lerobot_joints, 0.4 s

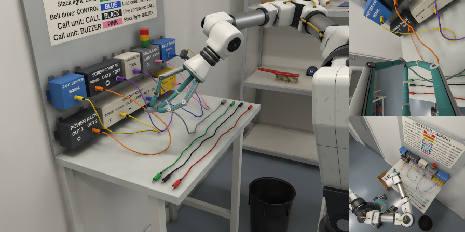R joints 117 53 -102 122 -100 44 30, 563 -4 171, 50 53 -68, -47 -50 -73, 14, tips 0 -25 200, 8 0 197, -7 1 197. Torso joints 245. Base. Camera -56 759 584, 54 -73 -41, -81 -58 -4
{"j1.pos": 117.1, "j2.pos": 53.2, "j3.pos": -102.2, "j4.pos": 121.8, "j5.pos": -100.3, "j6.pos": 44.2, "j7.pos": 30.0, "grip.pos": 8, "thumb_x.pos": 0.0, "thumb_y.pos": -24.8, "thumb_z.pos": 199.7, "index_x.pos": 7.5, "index_y.pos": 0.5, "index_z.pos": 196.5, "middle_x.pos": -7.5, "middle_y.pos": 0.8, "middle_z.pos": 196.7, "t1.pos": 244.9, "forward.pos": 0.0, "left.pos": 0.0, "turn_left.pos": 0.0}

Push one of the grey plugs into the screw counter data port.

{"j1.pos": 122.5, "j2.pos": 51.5, "j3.pos": -99.8, "j4.pos": 127.3, "j5.pos": -111.3, "j6.pos": 59.3, "j7.pos": 58.8, "grip.pos": 6, "thumb_x.pos": 0.0, "thumb_y.pos": -24.8, "thumb_z.pos": 199.6, "index_x.pos": -5.3, "index_y.pos": -0.3, "index_z.pos": 191.7, "middle_x.pos": 5.3, "middle_y.pos": -0.9, "middle_z.pos": 191.9, "t1.pos": 244.2, "forward.pos": 0.1, "left.pos": 0.0, "turn_left.pos": 0.0}
